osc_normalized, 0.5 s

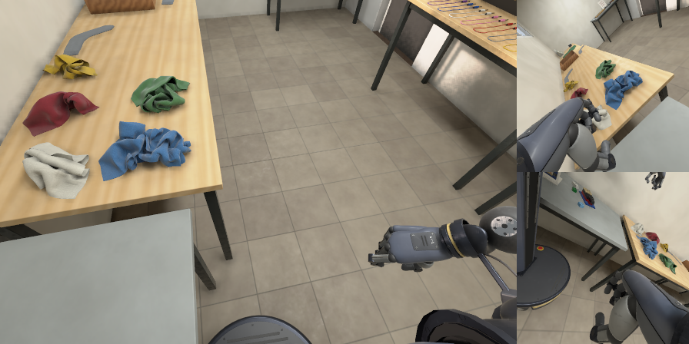R 244 -320 112, 1 0 -100, 27 96 0, 22, tips 17 21 106, 17 72 107, 6 43 74, -10 40 66, -21 39 59. L 404 405 343, 0 0 -100, -99 10 0, 23, tips 17 -21 106, 17 -73 107, 6 -44 74, -10 -40 66, -21 -39 60. Base. Camera 124 -10 666, 60 -8 -79, -13 -99 0

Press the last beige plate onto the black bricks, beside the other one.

[0.000, 0.000, 0.000, 0.000, 0.000, 0.000, 0.53, 0.000, 0.000, 0.000, 0.000, 0.000, 0.000, 0.000, 0.000, 0.000, 0.000, 0.000, 0.000, 0.000, 0.000, 0.000, -0.005, 0.000, -0.001, 0.000, 0.000, 0.000, 0.53, 0.000, 0.000, 0.000, 0.000, 0.000, 0.000, 0.000, 0.000, 0.000, 0.000, 0.000, 0.000, 0.000, 0.000, 0.000, -0.173, -0.004, 0.097]
